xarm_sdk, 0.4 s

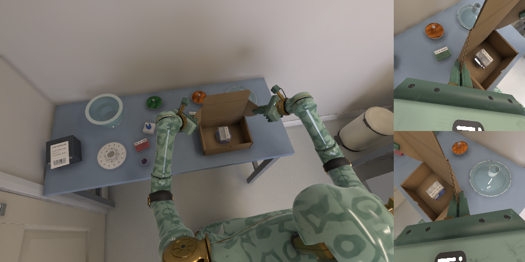R 591 -146 160, 44 52 -73, 78 -63 2, 2. L 593 135 161, 42 -53 -74, -79 -61 -2, 2. Base. Camera 148 210 945, 44 -9 -89, -18 -98 1
right.set_servo_cartesian([590.9, -146.1, 160.3, 178.7, -43.0, 51.7])
right.set_gripper_position(18)
left.set_servo_cartesian([593.3, 134.7, 160.7, -178.6, -42.5, -53.3])
left.set_gripper_position(18)
base.move(0.0, 0.0, 0.0)

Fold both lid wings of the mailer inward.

right.set_servo_cartesian([580.1, -133.2, 158.5, 178.7, -43.2, 34.9])
right.set_gripper_position(0)
left.set_servo_cartesian([581.9, 122.3, 159.9, -178.7, -43.1, -36.3])
left.set_gripper_position(2)
base.move(0.0, 0.1, 0.0)
